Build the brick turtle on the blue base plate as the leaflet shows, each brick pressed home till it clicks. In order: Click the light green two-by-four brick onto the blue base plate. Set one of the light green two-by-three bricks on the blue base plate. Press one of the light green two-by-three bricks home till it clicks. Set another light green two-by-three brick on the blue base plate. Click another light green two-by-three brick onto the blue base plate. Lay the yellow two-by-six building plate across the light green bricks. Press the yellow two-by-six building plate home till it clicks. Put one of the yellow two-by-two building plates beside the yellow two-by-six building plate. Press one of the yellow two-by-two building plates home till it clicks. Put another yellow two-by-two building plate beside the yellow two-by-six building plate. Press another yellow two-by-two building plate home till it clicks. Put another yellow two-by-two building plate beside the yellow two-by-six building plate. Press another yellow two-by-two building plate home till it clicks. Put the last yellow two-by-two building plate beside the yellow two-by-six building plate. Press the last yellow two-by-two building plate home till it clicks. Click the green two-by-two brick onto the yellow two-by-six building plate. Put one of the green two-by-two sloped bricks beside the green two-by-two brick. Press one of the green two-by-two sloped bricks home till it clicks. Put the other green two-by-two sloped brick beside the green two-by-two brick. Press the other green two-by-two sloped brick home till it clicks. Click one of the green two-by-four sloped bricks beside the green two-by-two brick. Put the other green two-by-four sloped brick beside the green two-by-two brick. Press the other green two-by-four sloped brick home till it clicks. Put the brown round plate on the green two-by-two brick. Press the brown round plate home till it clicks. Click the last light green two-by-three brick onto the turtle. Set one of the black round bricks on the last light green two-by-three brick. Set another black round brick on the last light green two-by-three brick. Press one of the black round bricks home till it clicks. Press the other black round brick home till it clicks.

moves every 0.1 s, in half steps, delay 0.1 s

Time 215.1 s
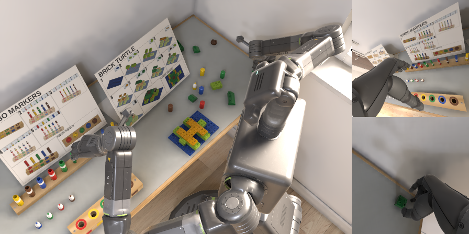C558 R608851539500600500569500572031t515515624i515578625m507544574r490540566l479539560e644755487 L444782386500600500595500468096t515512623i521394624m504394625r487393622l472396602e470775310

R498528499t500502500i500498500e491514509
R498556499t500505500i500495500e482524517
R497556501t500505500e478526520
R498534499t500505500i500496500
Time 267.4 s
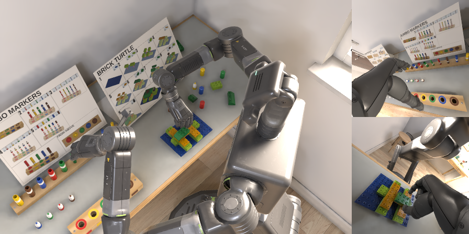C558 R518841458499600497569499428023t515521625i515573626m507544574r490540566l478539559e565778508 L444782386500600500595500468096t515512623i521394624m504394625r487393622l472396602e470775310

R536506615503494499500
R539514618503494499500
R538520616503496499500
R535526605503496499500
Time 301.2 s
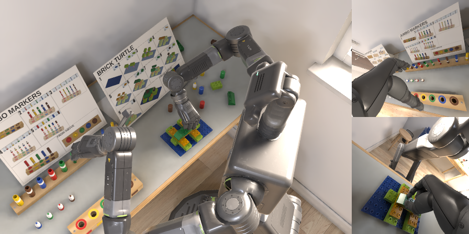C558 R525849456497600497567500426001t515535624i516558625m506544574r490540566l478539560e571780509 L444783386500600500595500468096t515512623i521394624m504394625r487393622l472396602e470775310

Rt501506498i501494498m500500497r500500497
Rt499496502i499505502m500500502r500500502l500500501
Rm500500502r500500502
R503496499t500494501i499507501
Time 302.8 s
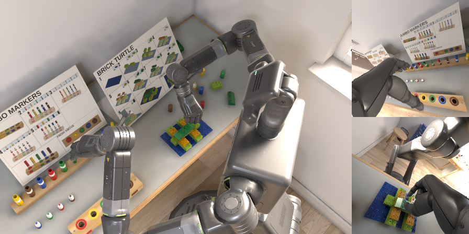C558 R530838459497600498554499416015t515526624i515568625m506544574r490540566l479539560e580771512 L444783386500600500595500468096t515512623i521394624m504394625r487393622l472396602e470775310

R562434563504568493500t500482500i500518500
R559434577502574492500t500481500i500518500
R552442589500574491500t500484500i500515500
R545452599500574491500
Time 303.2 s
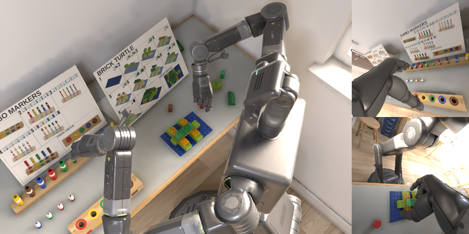C558 R542825474502600499507499400048t515504625i515590625m506544574r490540566l479539560e605749512 L444782386500600500595500468096t515512623i521394624m504394625r487393622l472396602e470775310

R535462607500574491500e579422467
R528470613498576490500
R518480619498576492500
R513488620498574492500
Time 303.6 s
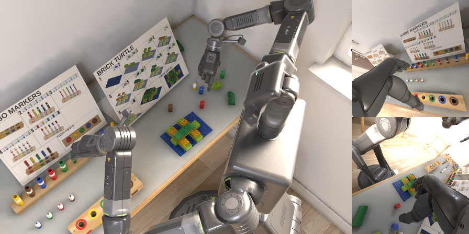C558 R548819497507600495455499411055t515499624i515594625m506544574r490540566l479539560e618736506 L444782386500600500595500468096t515512623i521394624m504394625r487393622l472396602e470775310

R506496621497574494500
R498502622495574493500
R490510620494574494500
R486516620494574494500
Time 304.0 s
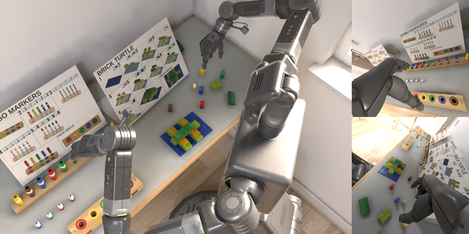C558 R548819519508599488420499440055t515499624i515594625m506544574r490540566l479539560e619735505 L444782386500600500595500468096t515512623i521394624m504394625r487393622l472396602e470775310

R480522618493576496500
R473528615493576496500
R465536608494574499500
R460542604494574499500
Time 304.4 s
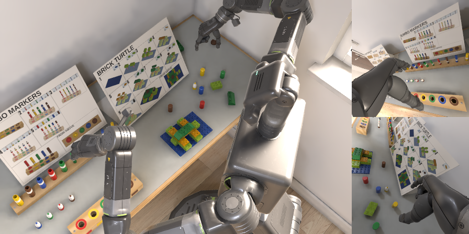C558 R543825545501598479400500494055t515499624i515594625m506544574r490540566l479539560e612742509 L444782386500600500595500468096t515512623i521394624m504394625r487393622l472396602e470775310

R453548600493576501500
R445552593493576501500
R439558585495574502500
R435562574495574504500
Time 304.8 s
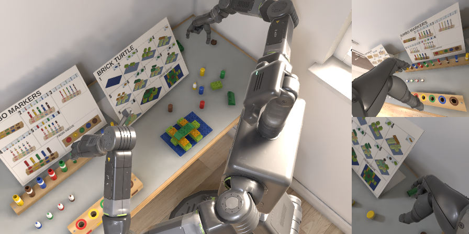C558 R534834563490596475408501540055t515499624i515594625m506544574r490540566l479539560e605750512 L444782386500600500595500468096t515512623i521394624m504394625r487393622l472396602e470775310

R431566561495572504500
R432564547495566504500
R437554532498554504500
R451542519500542504500
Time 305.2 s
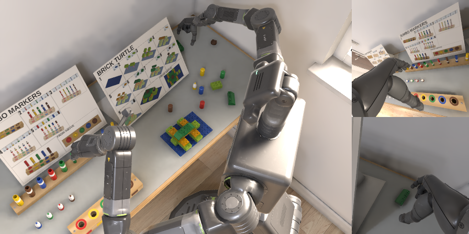C558 R520848577475595480440501580055t515499624i515594625m506544574r490540566l479539560e589764514 L444782386500600500595500468096t515512623i521394624m504394625r487393622l472396602e470775310

R469522506501524503500
hold
R497498496
hold
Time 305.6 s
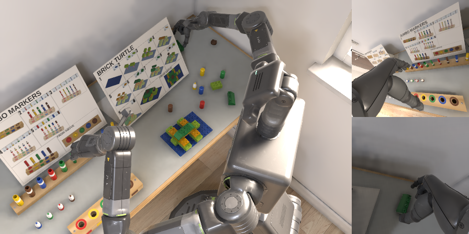C558 R516851578472595483449500586055t515499624i515594625m506544574r490540566l479539560e585766514 L444782386500600500595500468096t515512623i521394624m504394625r487393622l472396602e470775310

hold
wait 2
R500496496
hold
hold
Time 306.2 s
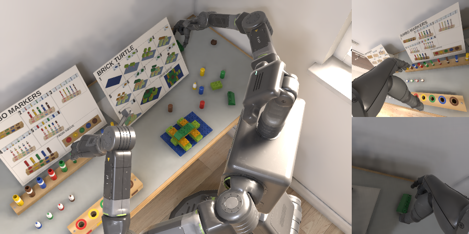C558 R516851578472595483449500586055t515499624i515594625m506544574r490540566l479539560e585766514 L444782386500600500595500468096t515512623i521394624m504394625r487393622l472396602e470775310

hold
R499496497
hold
Re505508496
Re510516494
Re510522494
hold
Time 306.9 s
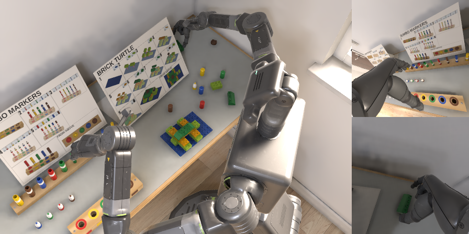C558 R516851578472595483449500586055t515499624i515594625m506544574r490540566l479539560e587769513 L444782386500600500595500468096t515512623i521394624m504394625r487393622l472396602e470775310

Re508518493
Re508520493
Re509522491
Re506520492
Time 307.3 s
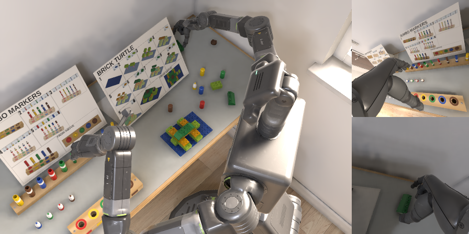C558 R516851578472595483449500586055t515499624i515594625m506544574r490540566l479539560e588772512 L444782386500600500595500468096t515512623i521394624m504394625r487393622l472396602e470775310

Re506520492
hold
hold
hold
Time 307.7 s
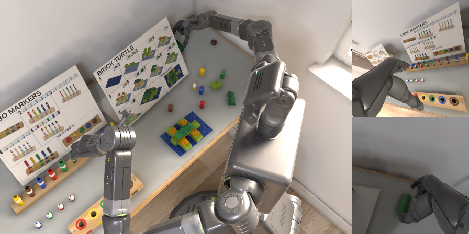C558 R516851578472595483449500586055t515499624i515594625m506544574r490540566l479539560e589775511 L444782386500600500595500468096t515512623i521394624m504394625r487393622l472396602e470775310

R500524500t500503500i500496500
R500552500t500505500i500494500
R501556498t500505500i500494500
R501534498t500505500i500494500
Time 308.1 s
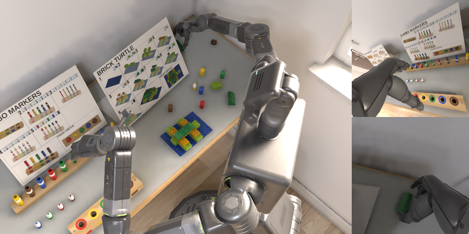C558 R516858578472594483449501586049t515502624i515589625m506544574r490540566l479539560e584781509 L444782386500600500595500468096t515512623i521394624m504394625r487393622l472396602e470775310

R501512498t500505500i500494500
Rt500505500i500494500
Rt500504500i500494500
Rt500501500i500498500
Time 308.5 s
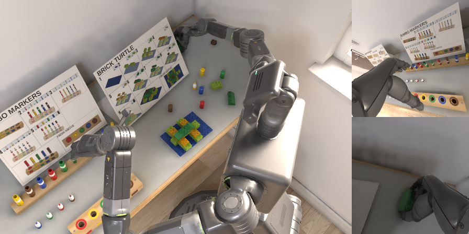C558 R516861578472595483449500586042t515507624i515583625m506544574r490540566l479539560e583783508 L444782386500600500595500468096t515512623i521394624m504394625r487393622l472396602e470775310

Rt501509500i501491500m500500499r500500499l500500499
Rt501519499i501482498m500500497r500500497l501500497
Rt501525498i502477497
Rm500500497r500500497
Rt501525497i502476496m500500497r500500497l501501497
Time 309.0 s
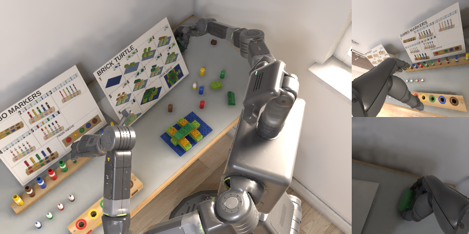C558 R516861578472595483449500586039t515509625i515581625m506544572r490540563l479539557e583783508 L444782386500600500595500468096t515512623i521394624m504394625r487393622l472396602e470775310

Rm500500497
R501494498m500500497r500500497
R502478496t502524497i503476496m500500497r500500497l500500498
R507460495500494500500
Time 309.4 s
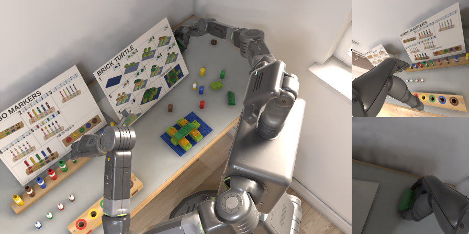C558 R516861578472595483449500586039t514509625i514581625m506544568r490540560l479540554e583783508 L444782386500600500595500468096t515512623i521394624m504394625r487393622l472396602e470775310

R530456482500474500500m500500497r500501497l500500498
R552460467500452500500
R572462446500442500500m500500497l500501499
R580458432500440500500
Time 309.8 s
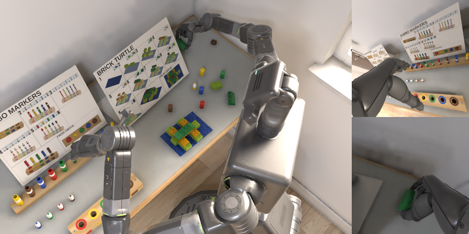C558 R523853574477595478432500573039t515509625i515581625m506544565r491541557l479540552e595776510 L444782386500600500595500468096t515512623i521394624m504394625r487393622l472396602e470775310

R567464429500450500500m500501498r499501499l500501499e566438504
R546472440499464502500
R532482449497476501500
R528484452498478499500r500502499l500501500
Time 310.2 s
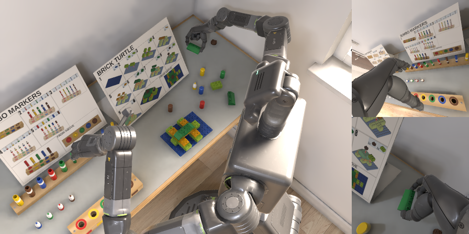C558 R534848562484595473414500551039t515509625i515581625m506545562r490541556l479541551e604767510 L444782386500600500595500468096t515512623i521394624m504394625r487393622l472396602e470774310

R527484453500478500500
R522486459500482500500
R513492466498488499500e503468506
R505494473498492499500e509490500
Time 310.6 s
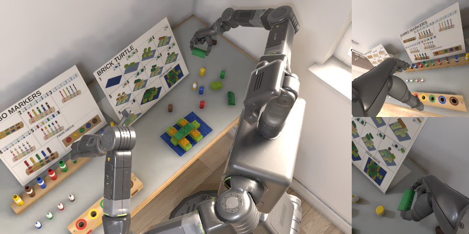C558 R539845553488595471407500537039t515509625i515581625m506545562r490543556l478542551e607754511 L444782386500600500595500468096t515512623i521394624m504394625r487393622l472396602e470775310

R507496474498492499500e519506494
R507492479500494500500e525510491
R509492480500494500500
R507492479500494500500
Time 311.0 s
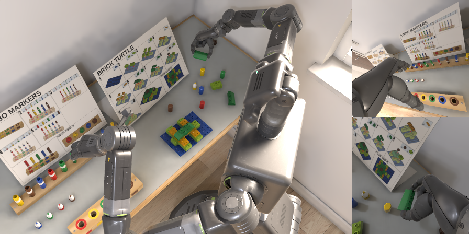C558 R540845549490595469406501533039t515509625i515581625m506545562r490543556l478542551e611756510 L444782386500600500595500468096t515512623i521394624m504394625r487393622l472396602e470775310

R505492478500492500500
R505494478500492500500
R505494478500492500500
R505494478500494500500e519514490
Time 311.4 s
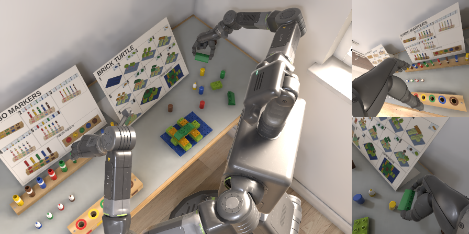C558 R542844545492595469404501528039t515509625i515581625m506545562r490543556l478542551e615757508 L444782386500600500595500468096t515512623i521394624m504394625r487393622l472396602e470775310

R505494478500494500500e519516490
R504492480499494502500e516514491
R505492462500488500500e524516485
R505486419500474500500e543532471
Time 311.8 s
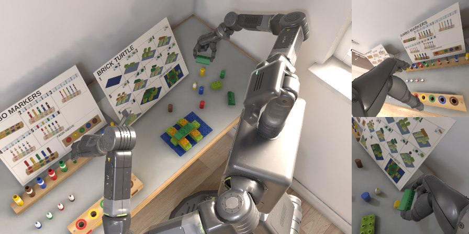C558 R543843541493595469403500523039t515509625i515581625m506545562r490543556l478542551e619760506 L444782386500600500595500468096t515512623i521394624m504394625r487393622l472396602e470775310

R502486381500462500500e555548457
R498486365500460500500e547560455
R487490364500460500500e532564458
R477492365498460499500e513564466
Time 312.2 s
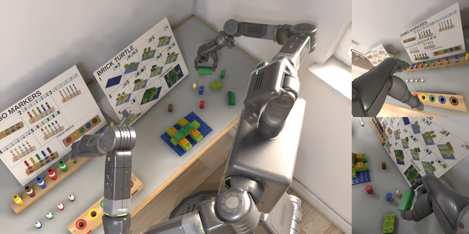C558 R543841518501595468400501499039t515509625i515581625m506545562r490543556l478542551e629771497 L444782386500600500595500468096t515512623i521394624m504394625r487393622l472396602e470775310

R468494365498460499500
R462496368500462500500
R460498367500464500500
R454500366500464500500
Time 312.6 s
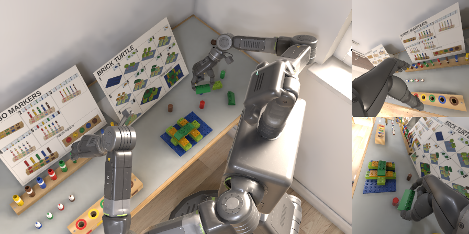C558 R537840491510595470404501472039t515509625i515581625m506545562r490543556l478542551e626775497 L444782386500600500595500468096t515512623i521394624m504394625r487393622l472396602e470775310

R454502371500466500500e430476551
R457502386500470500500e429498539
R461504395500474500500e442560503
R458506396497474501500e447606476
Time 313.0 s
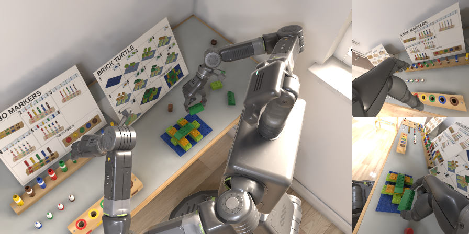C558 R529841467517595474413502451039t515509625i515581625m506545562r490543556l478542551e613777504 L444782386500600500595500468096t515512623i521394624m504394625r487393622l472396602e470775310

R457510389497474501500e437614466
R475514407500476500500
R499518438502480501500
R512514470500488500500
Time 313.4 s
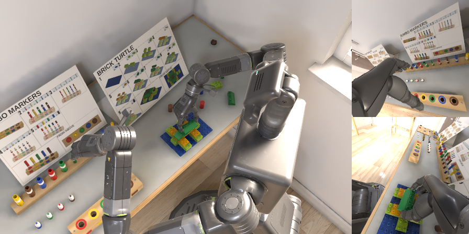C558 R523844448522595477423502437039t515509625i515581625m506545562r490543556l478542551e603794498 L444782386500600500595500468096t515512623i521394624m504394625r487393622l472396602e470775310

R508506489
R504500497
hold
hold
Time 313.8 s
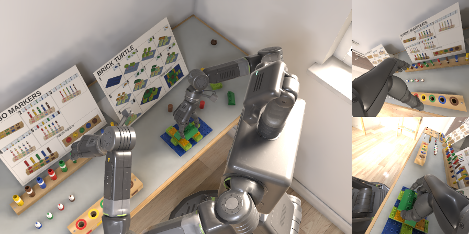C558 R524845446522595477425502434039t515509625i515581625m506545562r490543556l478542551e603795498 L444782386500600500595500468096t515512623i521394624m504394625r487393622l472396602e470775310

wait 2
R500500500
hold
R500500500
hold
R500498500
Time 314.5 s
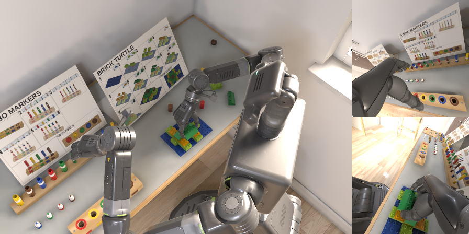C558 R524846446522595477425502434039t515509625i515581625m506545562r490543556l478542551e603795498 L444782386500600500595500468096t515512623i521394624m504394625r487393622l472396602e470775310

hold
R500504500499498502500
R503522499
R503534499499498502500
R500530500
R499518502
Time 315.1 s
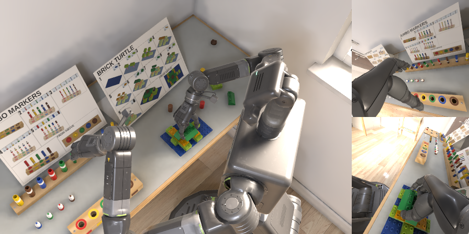C558 R524850446522595476426500433039t515509625i515581625m506545562r490543556l478542551e604796496 L444782386500600500595500468096t515512623i521394624m504394625r487393622l472396602e470775310

R497510501
R498506499500498500500
R497502496500496500500
hold
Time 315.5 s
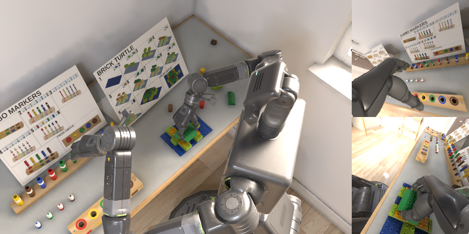C558 R524853446522595477426500432039t515509625i515581625m506545562r490543556l478542551e603797496 L444782386500600500595500468096t515512623i521394624m504394625r487393622l472396602e470775310

R500500500500502500500
R504500502500506500500
R505498503500500500500
R504498502502496501500
